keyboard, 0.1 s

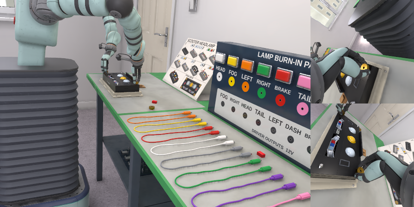R -74 314 1274, -1 100 0, 16 1 99, 16, tips 13 24 104, 18 53 105, 3 54 104. L -256 314 1470, 2 100 -4, 16 3 99, 16, tips 14 -24 104, 18 -52 105, 3 -53 105. Base. Camera 381, 2 31 95, 100 -7 0

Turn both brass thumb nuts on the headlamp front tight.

R> e4 x15 L> r1 e10 x14 thumb -1 0 1
